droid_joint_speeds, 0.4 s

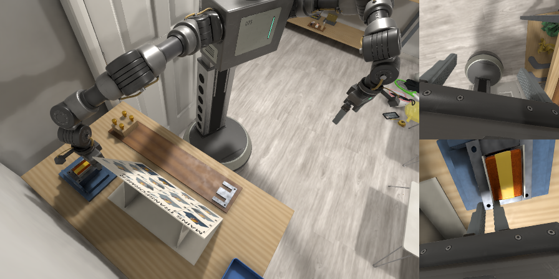R joints 112 56 114 73 52 24 25, 208 -800 71, 0 0 -100, -93 -36 0, 15. L joints 118 -2 -120 63 -75 39 153, 611 70 279, 0 0 -100, 0 -100 0, 110. Torso joints 745. Base. Camera 785 -710 901, -45 36 -82, 54 84 7

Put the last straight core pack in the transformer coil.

[0.00, 0.00, 0.00, 0.00, 0.00, 0.01, 0.00, 0.73, 0.00, 0.00, 0.00, 0.00, 0.00, 0.00, 0.00, 0.00, 0.000, 0.000, 0.000, 0.000]
